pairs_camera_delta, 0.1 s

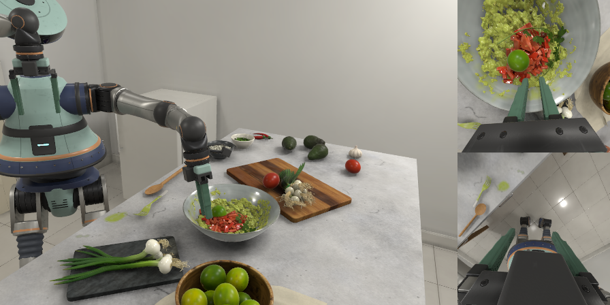R -525 -120 961, -3 93 37, -94 10 -32, 80. L -60 161 934, 14 97 20, 41 13 -90, 22. Camera 575, 3 -93 -37

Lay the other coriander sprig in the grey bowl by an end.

L: position x=+0 y=-12 z=-4
